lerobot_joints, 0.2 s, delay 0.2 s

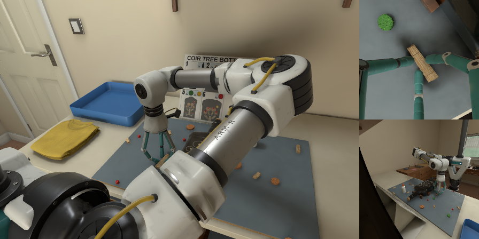R joints 119 25 -107 107 -76 77 51, 461 10 21, 0 0 -100, -89 -45 0, 20, tips 0 -16 198, 16 9 199, -13 7 198. Torso joints 213. Camera 5 -362 576, 71 44 -55, 48 -87 -7
{"j1.pos": 119.5, "j2.pos": 24.9, "j3.pos": -107.3, "j4.pos": 107.2, "j5.pos": -75.9, "j6.pos": 76.5, "j7.pos": 51.5, "grip.pos": 11, "thumb_x.pos": 0.0, "thumb_y.pos": -15.6, "thumb_z.pos": 198.1, "index_x.pos": 16.3, "index_y.pos": 9.3, "index_z.pos": 198.6, "middle_x.pos": -13.0, "middle_y.pos": 6.8, "middle_z.pos": 198.2, "t1.pos": 212.8}

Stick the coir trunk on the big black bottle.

{"j1.pos": 125.4, "j2.pos": 30.2, "j3.pos": -104.1, "j4.pos": 108.8, "j5.pos": -70.1, "j6.pos": 82.2, "j7.pos": 45.4, "grip.pos": 2, "thumb_x.pos": 0.0, "thumb_y.pos": -13.6, "thumb_z.pos": 198.1, "index_x.pos": 9.1, "index_y.pos": 5.0, "index_z.pos": 196.6, "middle_x.pos": -8.9, "middle_y.pos": 8.8, "middle_z.pos": 197.2, "t1.pos": 212.3}
